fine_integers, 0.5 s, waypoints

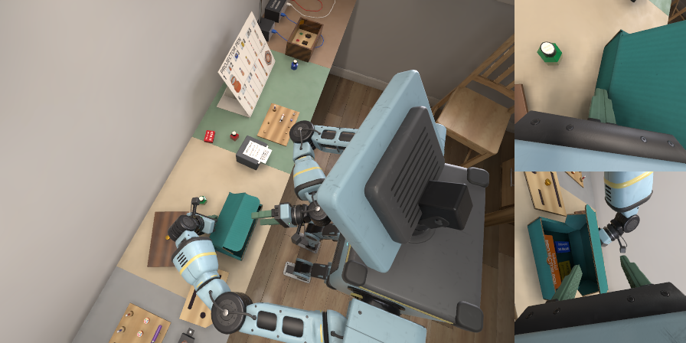R 356 60 242, 84 35 -41, 42 5 91, 70. L 537 95 77, -23 -46 -86, -96 -2 26, 0. Base. Camera 324 228 1098, 11 -36 -93, -93 -37 3
35576,6034,24170,13507,18024,12612,7045,53661,9471,7679,19230,-17701,2096,0,0,0,0

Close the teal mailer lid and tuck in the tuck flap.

36448,6694,26235,16328,19550,9551,7045,53669,9463,7709,19231,-17706,2102,0,12,-2,0
